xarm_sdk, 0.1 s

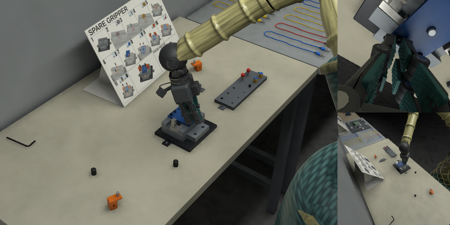R 688 -295 85, -26 -14 -96, 48 -88 0, 8. Base. Camera -110 747 1164, 51 -59 -63, -75 -66 0
arm.set_servo_cartesian([688.5, -294.9, 84.8, -179.7, 17.0, 28.5])
arm.set_gripper_position(59)
base.move(0.0, 0.0, 0.0)

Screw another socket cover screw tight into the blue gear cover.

arm.set_servo_cartesian([688.7, -295.3, 84.4, -179.7, 17.1, 28.5])
arm.set_gripper_position(173)
base.move(0.0, 0.1, 0.0)
